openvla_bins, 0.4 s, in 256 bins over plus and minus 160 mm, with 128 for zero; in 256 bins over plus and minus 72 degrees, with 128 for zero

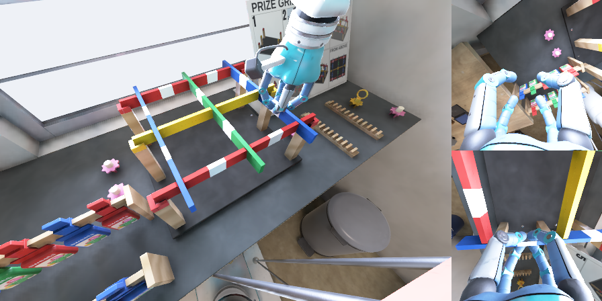R 108 -94 337, -4 51 86, 23 -83 51, 8, tips 0 -10 122, 11 0 122, 0 12 122, -12 0 122. L -373 -38 152, 0 59 81, 69 -58 43, 49, tips 0 31 123, 31 0 123, 0 -31 123, -31 0 123. Base. Head -20 54. Camera 1117, 0 -59 -81

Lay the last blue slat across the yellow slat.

128 128 128 128 128 128 34 128 114 135 146 127 137 126 149 140 109 127 138 128 128 128 128 128 128 98 128 128 128 128 128 128 128 128 128 128 128 128 128 128 128 128 128
